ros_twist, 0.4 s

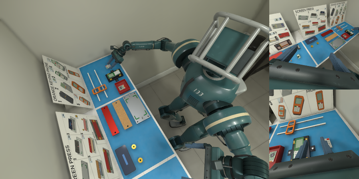R 532 -483 61, 79 21 -58, 25 -97 0, 42. L 280 321 332, 71 -34 -62, -49 -87 -8, 110. Base. Camera 430 344 988, -4 -51 -86, -97 22 -9

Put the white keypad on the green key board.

right_twist: {linear: {x: 0.023, y: -0.086, z: -0.024}, angular: {x: -0.02, y: 0.02, z: 0.00}}
right_gripper: {position: 0.042}
left_twist: {linear: {x: 0.000, y: 0.000, z: 0.000}, angular: {x: 0.00, y: 0.00, z: 0.00}}
left_gripper: {position: 0.110}
cmd_vel: {linear: {x: 0.000, y: 0.000}, angular: {z: 0.000}}
